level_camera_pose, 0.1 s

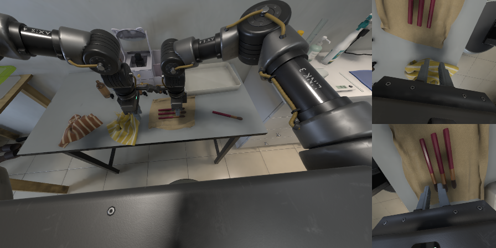R -41 501 391, 0 100 0, -5 0 100, 19. L -217 460 340, 0 100 1, 10 1 -100, 24. Base. Head -5 58. Camera 558, 0 85 53, 100 0 0
R490625348500600500495500600019 L446615335500600501510501400024 B500500500 E500500

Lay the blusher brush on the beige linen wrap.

R501623348500600500502500600023 L446615335499600501510501400024
